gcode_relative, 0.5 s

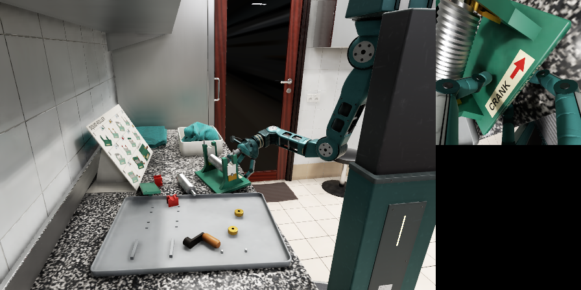R 298 375 869, -21 58 -79, 25 -75 -61, 61, tips 0 -37 152, 34 20 154, -35 20 154. Base. Camera -714 606 1358, 93 -15 -33, -16 -99 1

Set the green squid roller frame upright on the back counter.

G91 G1 X1.2 Y-4.1 Z-0.7 A-1.5 B-0.4 C0.2 S46.5
